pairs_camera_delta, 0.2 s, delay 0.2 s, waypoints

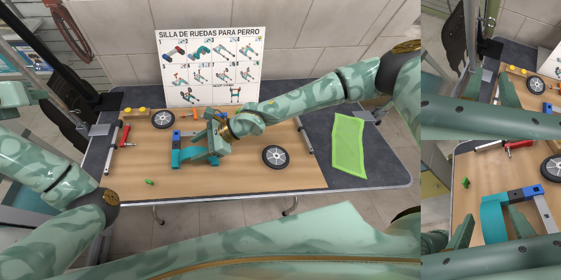R -50 29 559, -76 39 51, -7 -84 54, 60. L -434 -110 426, -16 -27 95, 98 -15 12, 28. Base. Head -13 57. Camera 590, 0 -54 -84

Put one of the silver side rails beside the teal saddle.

R: position x=+39 y=-33 z=-38 rotation rx=-0.4 ry=-0.4 rz=+0.2 | L: position x=+31 y=+19 z=+88 rotation rx=-13.6 ry=+4.8 rz=+0.7 grip=-2
